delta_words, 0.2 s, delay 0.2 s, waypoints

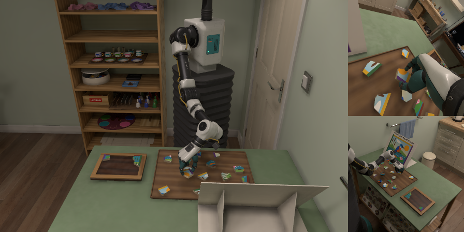R 56 833 981, -1 100 -1, -89 -2 -45, 23, tips 15 20 124, 15 73 125, 7 44 66, -10 41 59, -22 41 54. Base. Camera 898, 0 48 88, 100 1 0

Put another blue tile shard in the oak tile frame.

R near 1 tipaway 0 close 15t500506499i501494499m500500501r500500500l501500501 B499499501
